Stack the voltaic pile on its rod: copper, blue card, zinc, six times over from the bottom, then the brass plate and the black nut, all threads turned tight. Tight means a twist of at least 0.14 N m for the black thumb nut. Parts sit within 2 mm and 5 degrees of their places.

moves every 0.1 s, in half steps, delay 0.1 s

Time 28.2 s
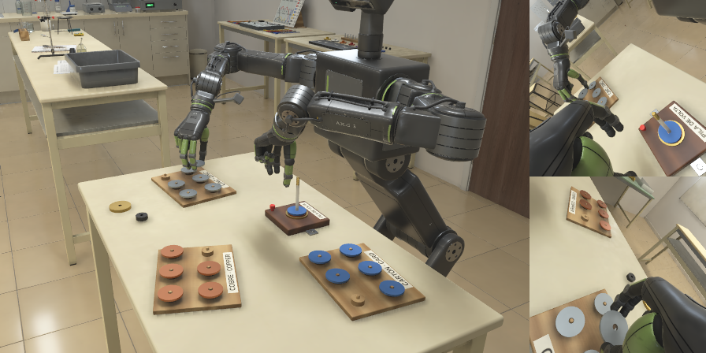C523 R458628578499600498461497408041t515518624i524574625m506574625r490541560l478540554e472575679 L508615519499600503542503409055t515489624i524419626m506418625r491460566l479461559e583570465

R593472442 L452518438498466500500e498498500
R592470440 L450518438500464500500
R590470441 L450518438500464500500
R592470440 L450520440500464502500
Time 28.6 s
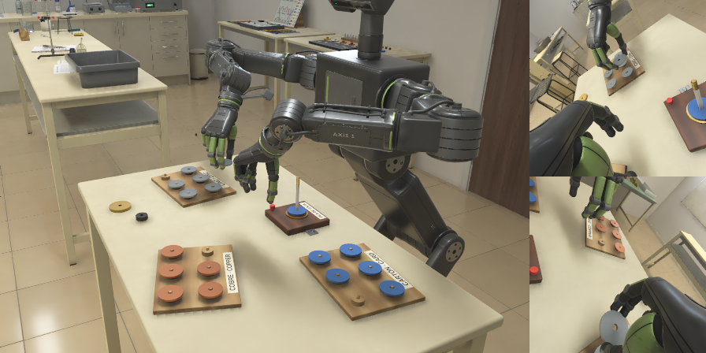C523 R478622565499600498461498408041t515518624i524574625m506574625r490541560l478540554e466570665 L496619504499600502565502424055t515489624i524419626m506418625r491460566l479461559e582570465

R593470442e487470396 L450520440499464502500
R593472442498500499500e496464394 L452518440498466500500
R591474442 L452518440500466500500
R591476442 L450520440500464500500
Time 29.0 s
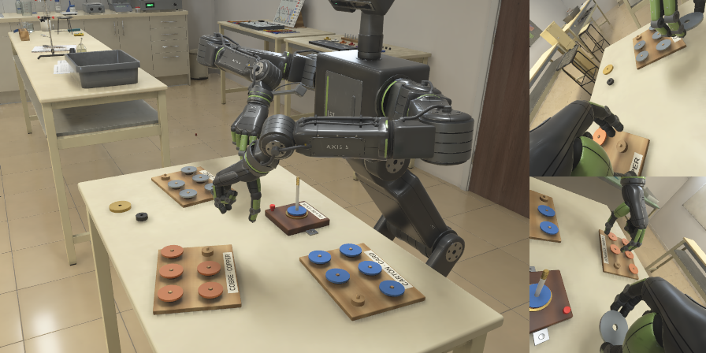C523 R498617552499600498461497408041t515518624i524574625m506574625r490541560l478540554e463564643 L485624490498600502582502443055t515489624i524419626m506418625r491460566l479461559e579571465

R591480442 L451518442499464502500e468498506
R589486445 L449518443499466502500e469496508
R572490457 L451518442498466500500
R551494473 L451520442500464500500
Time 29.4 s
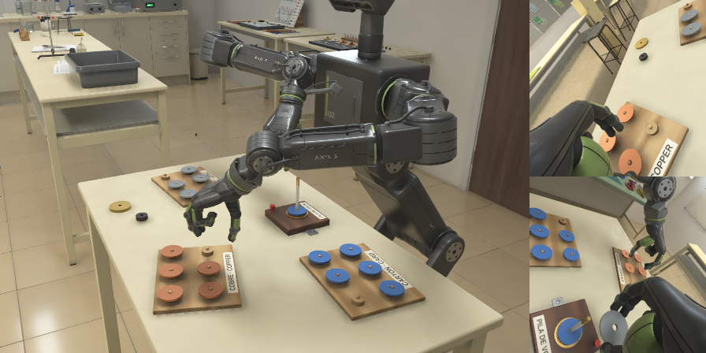C523 R517613540499600498461498408041t515518624i524574625m506574625r490541560l478540554e468558617 L474629476497600501594503467055t515489624i524419626m506418625r491460566l479461559e572572466

R526496487 L449518443500464500500
L449518443498466500500
L449520445498466500500
R501498504 L452520446500466500500e444510524
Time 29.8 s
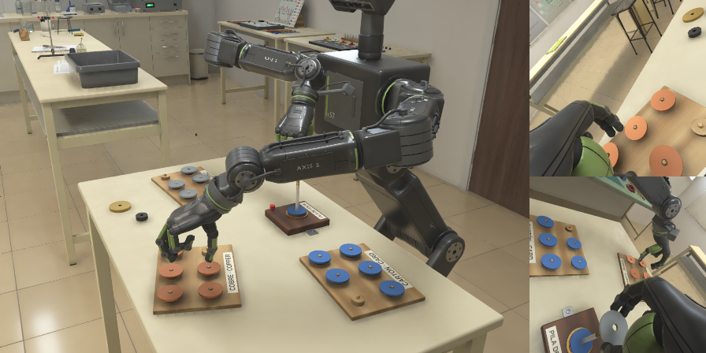C523 R521613537499600498461497408041t515518624i524574625m506574625r490541560l478540554e471557609 L463634462498600500600502493055t515489624i524419626m506418625r491460566l479461559e563574469

L462514456500472500500e450510523
L476508471498480500500e467510516
Rt501505500i499498500 L488502486e482506511
Le489502505
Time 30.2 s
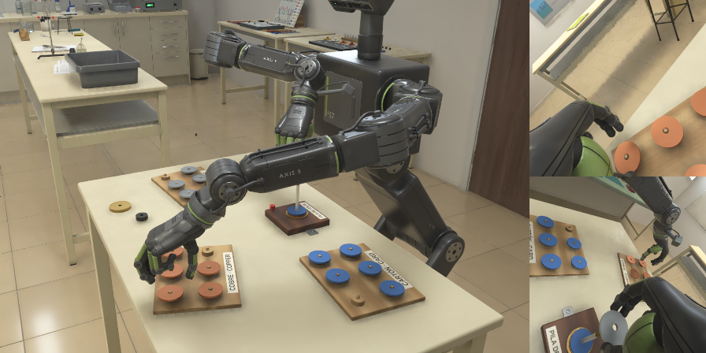C523 R521613537499600497461497408041t515518624i524574625m506574625r490541560l478540554e471557609 L456637453498600500599502512055t515489624i524419626m506418625r491460566l479461559e553576473

hold
hold
Rt500503499i500499500m500499500r500500501l501500501
Rt500502499
R499496504r500500502l500499502 L501498506
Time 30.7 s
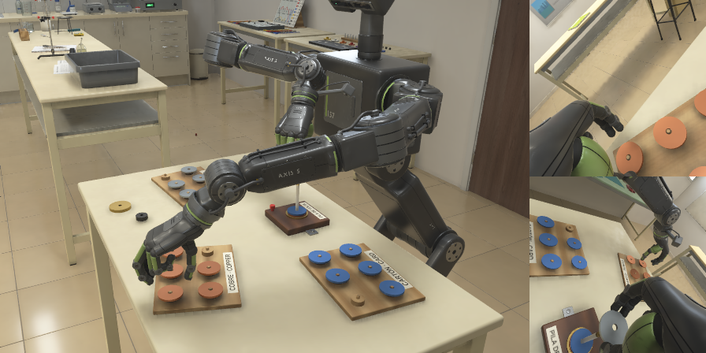C523 R522613537499600497461497408041t516518625i523574625m506574625r490541560l479540554e471557609 L456637453498600499599502512055t515489624i524419626m506418625r491460566l479461559e552576474

Rt500503500 L501496506
R499498504t500505500i500498500m500498500
Rr499500499l500500499
R501498504t500505499i500497499m500497499
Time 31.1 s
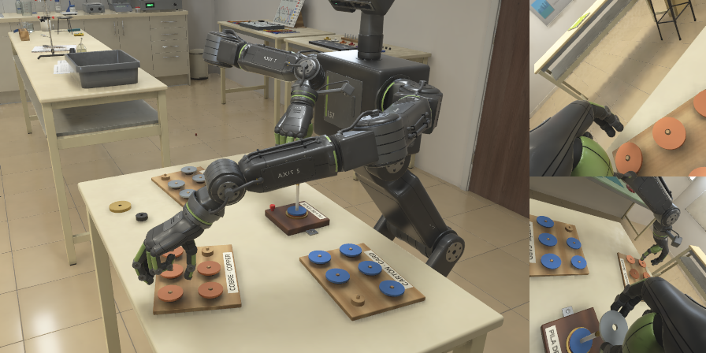C523 R521613537499600497461497408041t516518624i523574626m506574625r490541562l478539556e471557610 L455637453498600499599502512055t515489624i524419626m506418625r491460566l479461559e552575474

Rt500504499
R503506503t500503500i500498500m501498500l501500500
R507520502r500500501l501500501
R509528502t500506500m500497500
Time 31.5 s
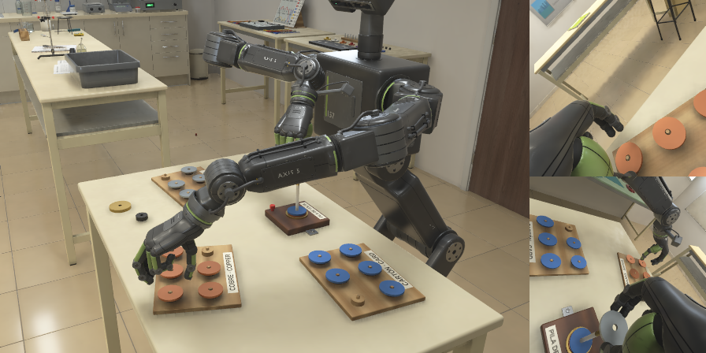C523 R521613537499600497461497408041t515518624i524574625m506574625r490541561l478540555e471557610 L456637453498600499599502512055t515489624i524419626m506418625r491460566l479461559e552575474

R505526503t500505499m500497499
R501520504t500503499m500498499
R499512502
R497506503t500502500r500500501
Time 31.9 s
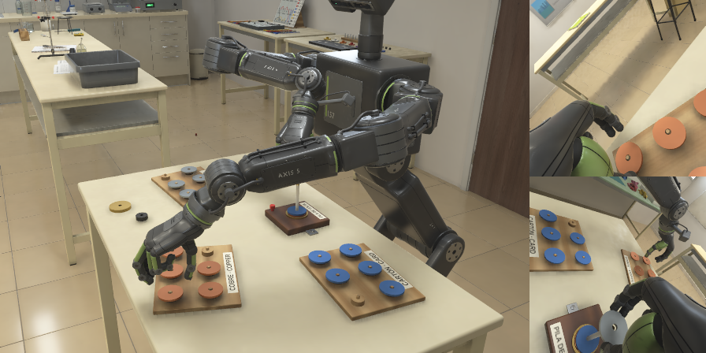C523 R522619537499600497461497408041t515518624i524574626m507574625r490541562l479540556e471561608 L456637453498600499599502512055t515489624i524419626m506418625r491460566l479461559e552575474

R499504502i500499500l500500501
Rr500499502
Rt500502500m500499500l500500501
hold
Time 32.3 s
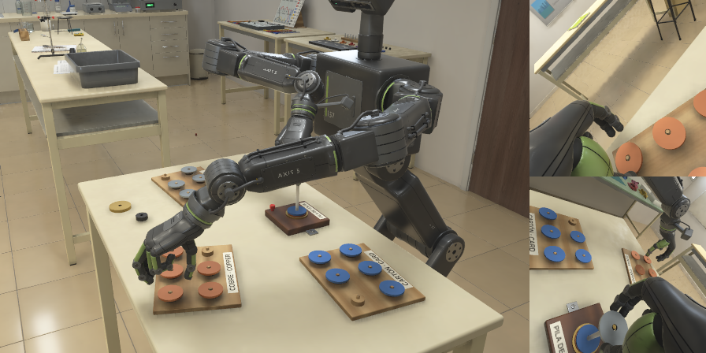C523 R522621537499600497461497408041t515517625i524574626m507574625r490541563l478540557e471562608 L455637453498600499599502512055t515489624i524419626m506418625r491460566l479461559e552575474

Rr500500501l501500501
hold
R501510504e501500498 L502506501
R501530504l500500501 L505520495
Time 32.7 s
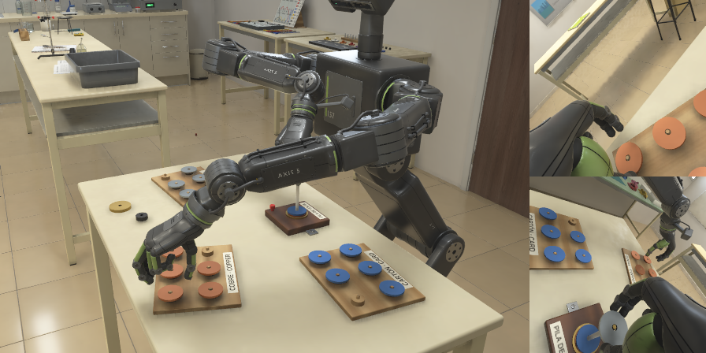C523 R522621537499600497461497408042t515517625i524574626m507574625r490540564l479540558e471562608 L456637453498600499599502512055t515489624i524419626m506418625r491460566l479461559e552575474

R503550503 L506528492
R501564504 L505530495
R501566504i500500499m499500500 L502522500t500495500i500505500m500505500
R501558504i500501500m500501500r500500502l500500501 L500510502
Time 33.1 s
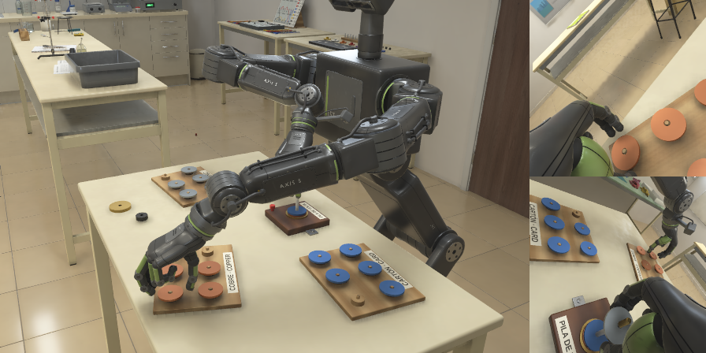C523 R522631537499600498461497408039t516519625i524573626m507573625r490540565l479539559e470568606 L456642451498600499599502512055t515489624i524419626m506418625r491460566l479461559e552579474

R501538504t499492500i500509500m500509500e502522493 Lt500495500i500505500m500505500
R500518502r500500501 L503498503t500496500i500504500m500504500
R500504502t500494500 Lt500499500i500501500m500501500
Lt500496500i500503500m500502500r500500498l500500498
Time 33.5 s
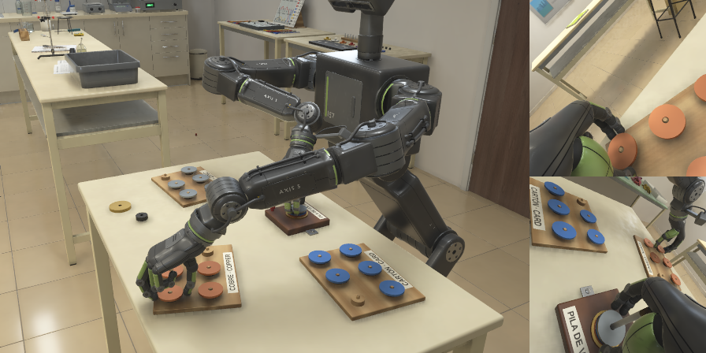C523 R522640537499600497461497408052t515513625i524580626m506580625r490540566l478539560e470574605 L456644451498600499599502512044t515483624i524424626m506424625r491460566l479461559e552580474

R501484504 L501494504r500500497
R500462502 L501490504t500495499m500503499l500500497
R500434502 L501478504t500494499i500503499m500503499r499500497
R503408503 L503464505i500504499r499500497l500500498
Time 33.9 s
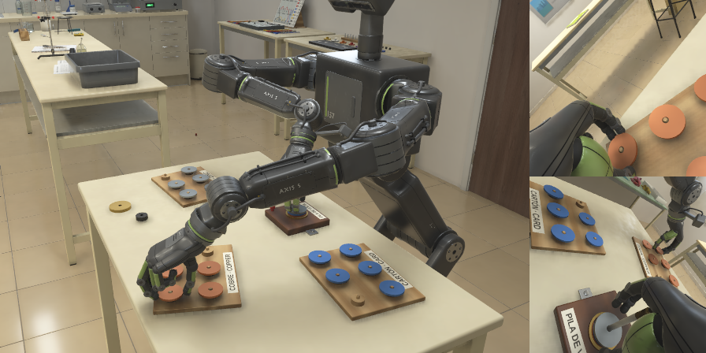C523 R522637537499600497461497408055t515512625i524582626m506582625r490540566l478539560e470572605 L456644451498600499599502512042t515482624i524425626m506425625r491460564l479461557e552580474

R496400507e502436524 L513456517500506502500l500499498
R478410512e496442540 L530456536500518500500r500499498e533474484
R454436522 L542462553498528500500e542476479
R424470533 L549468564498534500500e552486479
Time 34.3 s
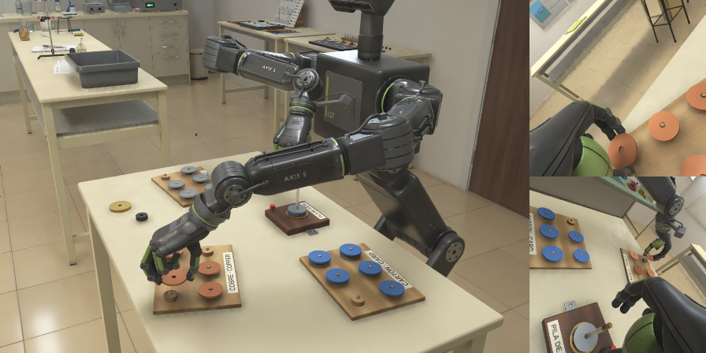C523 R520618538499600497461497408055t515512625i524582626m506582625r490540566l478539560e470559611 L459636455497600500600503506041t515482624i524426625m506425625r490460561l478460555e557575471

R405500540 L552474568500536500500e549492482
R399518542 L552472569500538500500
R403530541 L552476569500538500500
R405536542 L554474569502536500500
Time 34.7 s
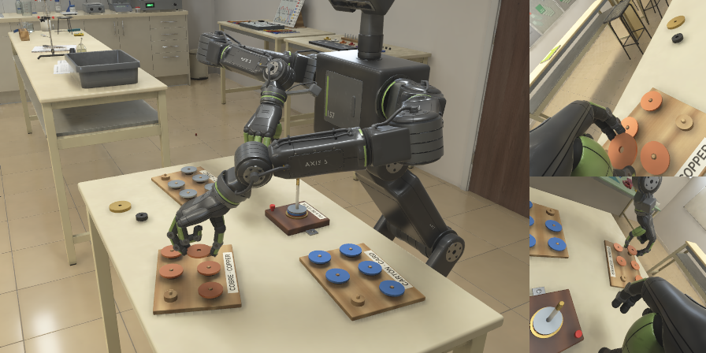C523 R501616545499600497461497408055t515512625i524582626m506582625r490540566l478539560e464561631 L470631469497600500598503479041t515482624i524426625m506425625r490459560l479460554e568572467

R407536542 L554474569502536500500
R407538540500500502500 L554474569500538500500e532494494
R407540540 L554476569500538498500e522492497
R407540542 L554476569500536498500e520496497
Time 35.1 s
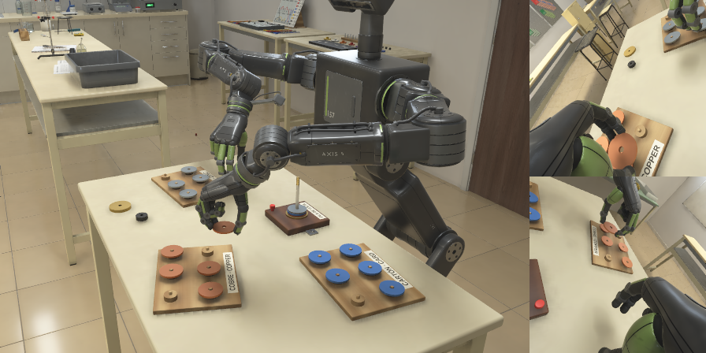C523 R480624553499600497461497408055t515512625i524582626m506582625r490540566l478539560e463570650 L481626484497600501588503453041t515482624i524426625m506425625r490459560l479460554e577572465

R405538542 L555476571500536500500e520498497
R409536539 L552476569502536500500e514498499
R420534534 L554476569501538498500e512494499
R441526527 L554476569500538498500
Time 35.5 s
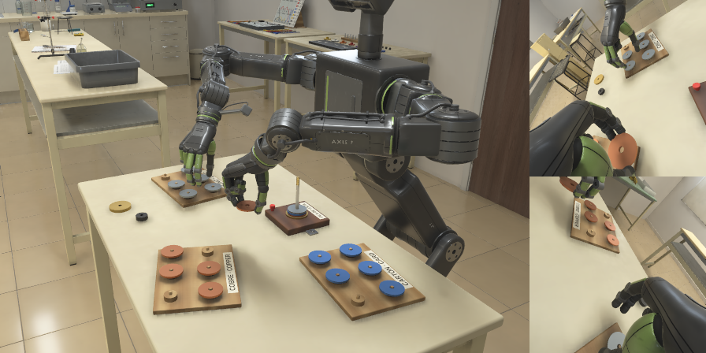C523 R459633561499600497461497408055t515512625i524582626m506582625r490540566l478539560e464575662 L493621499497600501572503431041t515482624i524426625m506425625r490459560l479460554e582571465

R463512517 L554474567500536500500t502495500i499503500
R485506508 L554476567500536500500
L554480567502536500500
L554482569502538500500
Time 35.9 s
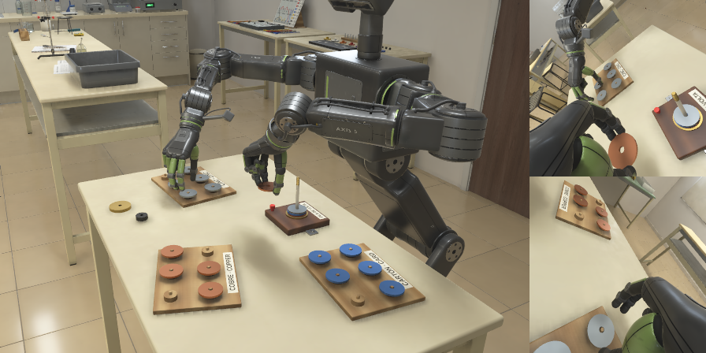C523 R450637565499600497461497408055t515512625i524582626m506582625r490540566l478539560e465577665 L504616514498600501550502414042t516482624i524426626m506426625r490459560l479460554e584570465

R502496501 L554486569500536498500e484488504
L554490569500534498500t499494499
L548494560500532500500
L536496547500524500500
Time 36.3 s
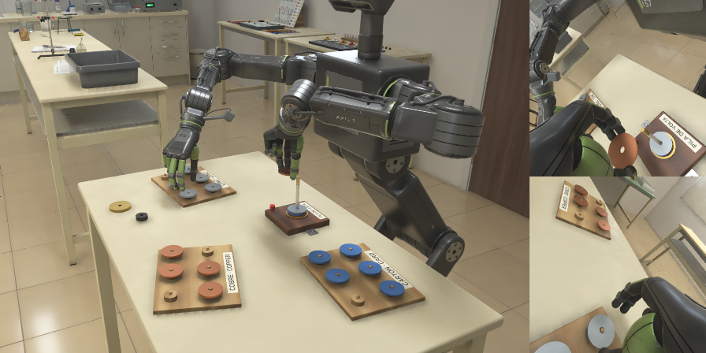C523 R450637565499600497461497408055t515512625i524582626m506582625r490540566l478539560e465577665 L516613529499600502525502403042t516482625i524426626m506426625r490459560l479460554e582568465

L522496530502514500500
L512498514
hold
L500498500500500500500
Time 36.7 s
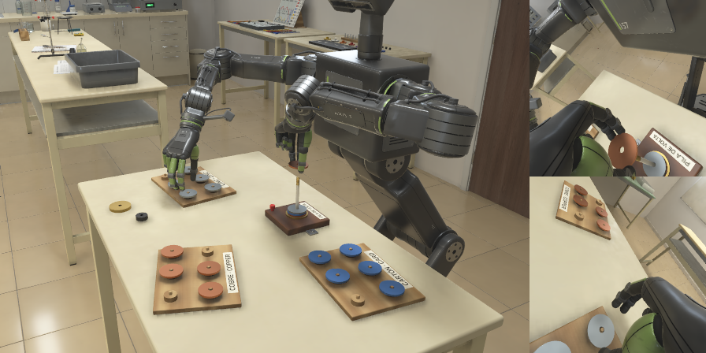C523 R450637565499600497461497408055t515512625i524582626m506582625r490540566l478539560e465577665 L521613536499600503512503401041t516482624i524426626m506426625r490459560l479460554e579568465

L500498500
hold
hold
R504498499 L502498500
hold
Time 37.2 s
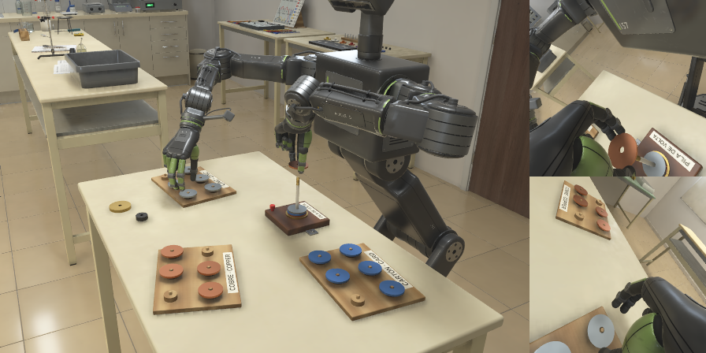C523 R450637565499600497461497408055t515512625i524582626m506582625r490540566l478539560e465577665 L521613536499600503512503401041t516482624i524426626m506426625r490459560l479460554e579568465

L502498500
hold
hold
L502514500
L501528498
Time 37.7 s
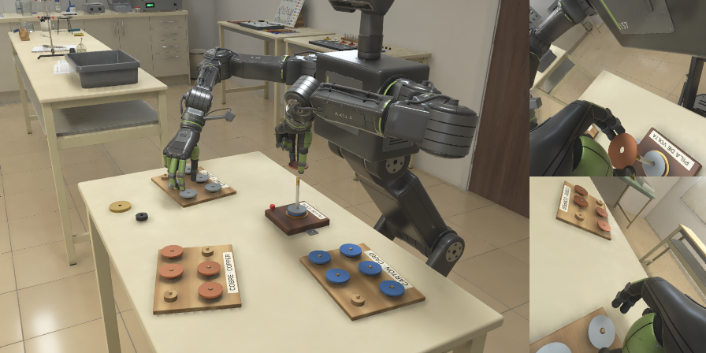C523 R450637565499600497461497408055t515512625i524582626m506582625r490540566l478539560e465577664 L521613536499600503512503401042t516482624i524426626m506426625r490459560l479460554e579568465

L502530500
L502524500
L500516502
L499508504e494496501
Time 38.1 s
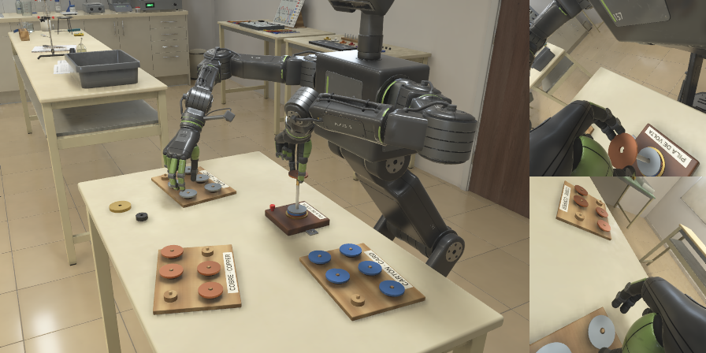C523 R450637565499600497461497408055t515512625i524582626m506582625r490540566l478539560e465577664 L521619535500600503512503401041t516482624i524426626m506426625r490459560l479460554e580571465

L499504504
L500502502
hold
hold
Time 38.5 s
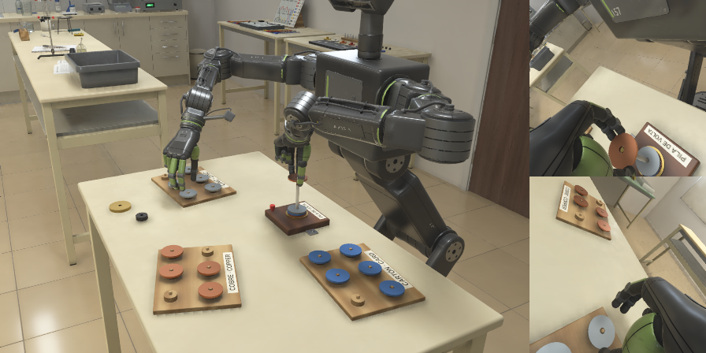C523 R450637565499600497461497408055t515512625i524582626m506582625r490540566l478539560e465577664 L520621535500600503512503401042t516482624i524426626m506426625r490459560l479460554e579571465

hold
L502518501
L502542501
L502560501
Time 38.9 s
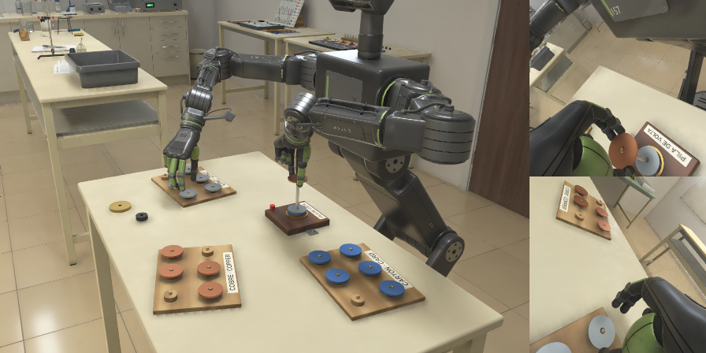C523 R450637565499600497461497408055t515512625i524582626m506582625r490540566l478539560e465577664 L520623535499600503512503401042t516482624i524426626m506426625r490459560l479460554e579572465

L500566502
L500562502
L502550501t500496499i500502499m500501500e494516501
L502528501t500499500i500501500
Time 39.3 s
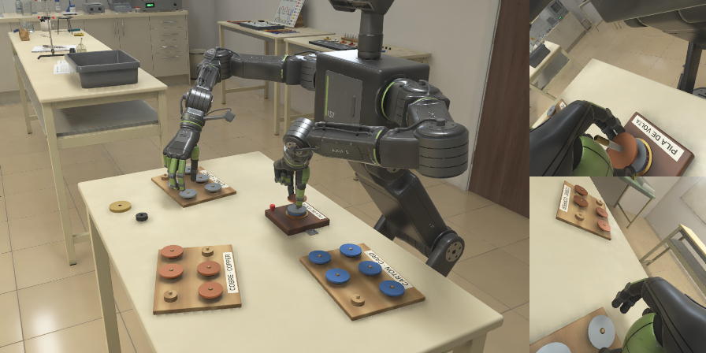C523 R450637565499600497461497408055t515512625i524582626m506582625r490540566l478539560e465577664 L521637535500600503512503401041t515482624i524426626m506426625r490459560l479460554e578578465

L500508502t500501500i500499500m500499500
L500500502t500503500i500497500m500497500
L502494501t500505500i500495500m500494500
L502474501t500506500i500493500m500494500r500500502l500500502
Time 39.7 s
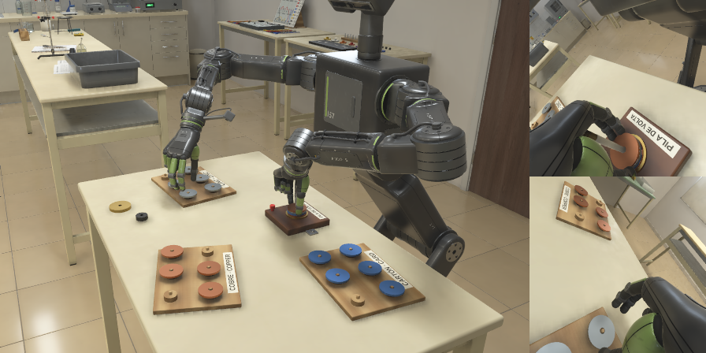C523 R450637565499600497461497408055t515512625i524582626m506582625r490540566l478539560e465577664 L520641536499600502512503401044t515484624i524424626m506425625r490459560l479460554e577579465

L502448501t500503500i500495500l500502503
L502418500m500498500
L503400497r500500502l501501503e509456502
L507404486500496500500r500500502
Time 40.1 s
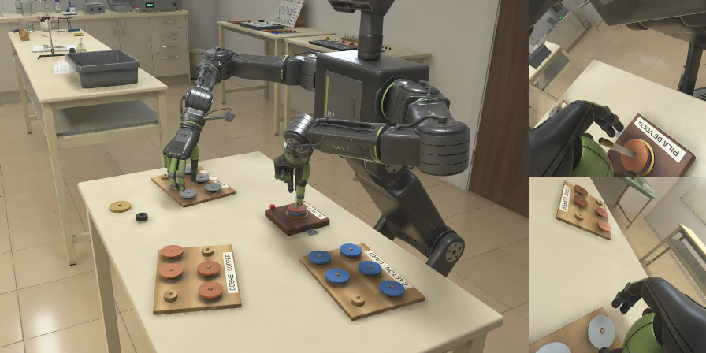C523 R450637565499600497461497408055t515512625i524582626m506582625r490540566l478539560e465577664 L520630535499600503512503401055t515488624i524418626m506419625r490459562l478461557e579575465

L509420471500492500500r500500502
L510452458500490498500r500500502
L509482454500488498500l500500501
L510500450500486500500
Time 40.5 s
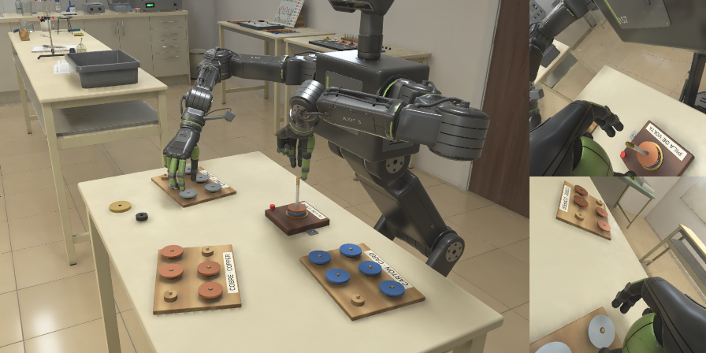C523 R450637565499600497461497408055t515512625i524582626m506582625r490540566l478539560e465577664 L522614530499600502517503402055t515488624i524418626m506419625r490459565l479461559e585569464

L510510442500484500500r500501501
L514526424500478500500
L517540409498474500500
L518552407498472500500
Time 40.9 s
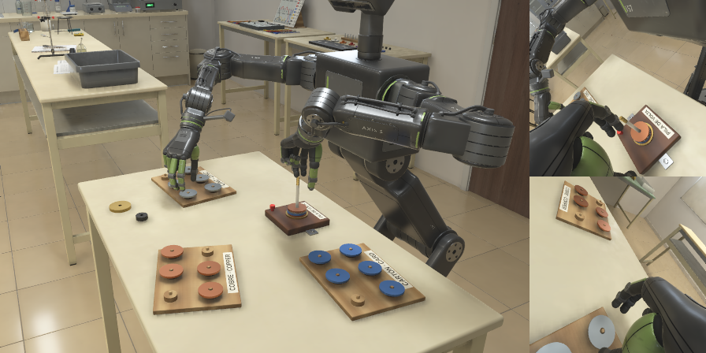C523 R450637565499600497461497408055t515512625i524582626m506582625r490540566l478539560e465577664 L524616516499600503530503405055t515488624i524418626m506419625r490460566l479461560e598573464

L517558409500472500500
L515560412500472500500
L515556418498472499500
L513546435498478500500
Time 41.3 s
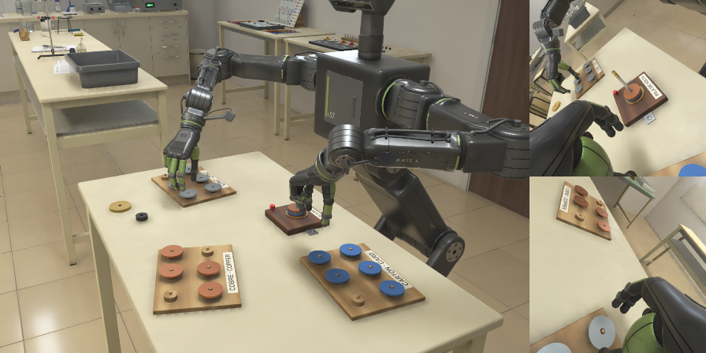C523 R450637565499600497461497408055t515512625i524582626m506582625r490540566l478539560e465577664 L528629496498600503550503413055t515488624i524418626m506419625r490460566l479461560e611578466

L510532456500486500500
L504516476500492500500
hold
L499496504498500500500
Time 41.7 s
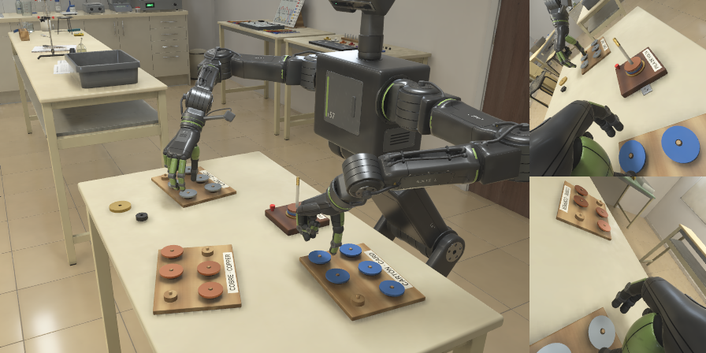C523 R450637565499600497461497408055t515512625i524582626m506582625r490540566l478539560e465577664 L530637484498600503560503420055t515488624i524418626m506419625r490460566l479461560e616580468

hold
L501498504
L500512502
L500528502
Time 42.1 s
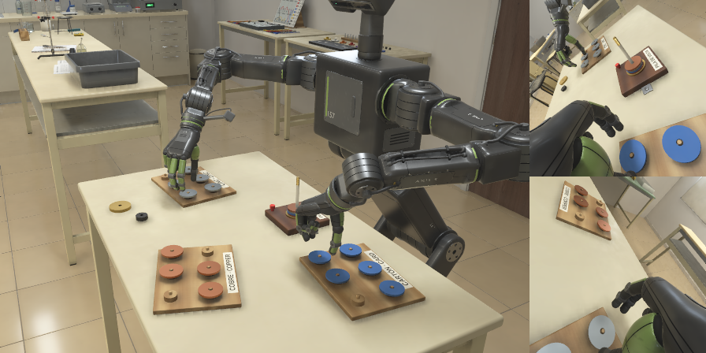C523 R450637565499600497461497408055t515512625i524582626m506582625r490540566l478539560e465577664 L530637485498600502560503420055t515488624i524418626m506419625r490460566l479461560e616580468

L499532502
L500528502t500495500i500505500m500505500
L500518502
L500506502t500495500i500505500m500505500
